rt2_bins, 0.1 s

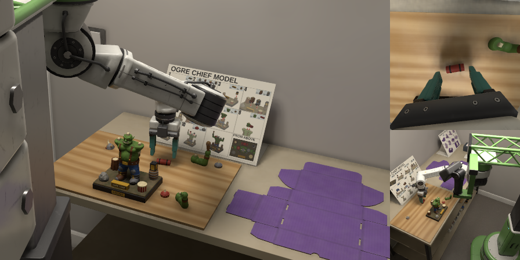R 761 -198 896, 0 0 -100, -15 -99 0, 65. Base. Camera -626 -253 1651, 90 -3 -43, 0 -100 7

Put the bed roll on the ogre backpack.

0 128 128 128 128 128 128 79 128 128 128
